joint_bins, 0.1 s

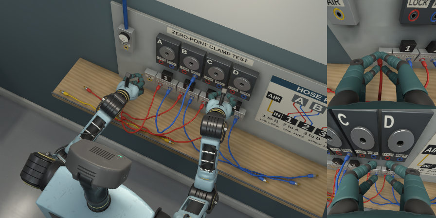R joints 45 3 -8 118 7 -103 97, 590 -175 324, 84 11 -53, 13 -99 0, 17, tips 19 -17 131, 19 17 131, -19 17 131, -19 -17 131. L joints 21 11 -18 119 -7 -75 113, 606 176 200, 91 2 -41, 2 -100 0, 0, tips 19 1 131, 19 -7 132, -19 -10 132, -19 7 132. Torso joints 711. Base. Camera -240 -322 1559, 48 22 -85, 44 -90 2

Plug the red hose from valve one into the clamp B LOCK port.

128 128 128 128 128 128 128 39 128 128 128 128 128 128 128 128 128 128 128 128 137 120 120 126 123 118 128 0 128 128 128 128 128 128 128 128 128 128 128 128 128 128 128 128
